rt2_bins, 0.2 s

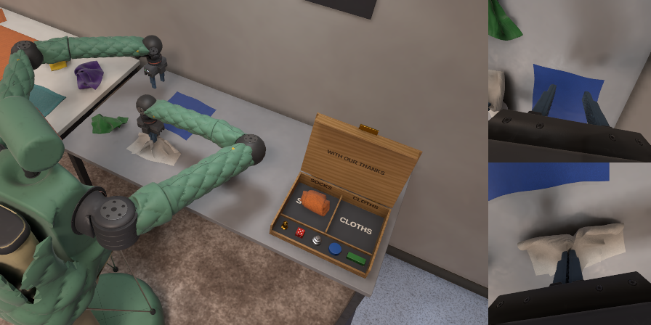R 641 32 862, 0 0 -100, -4 -100 0, 2. L 898 156 951, 0 0 -100, 99 -13 0, 51. Base. Camera -353 -814 2258, 58 23 -78, 42 -91 4

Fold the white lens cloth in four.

0 128 128 124 128 128 128 255 128 128 128 128 128 128 137 128 128 128
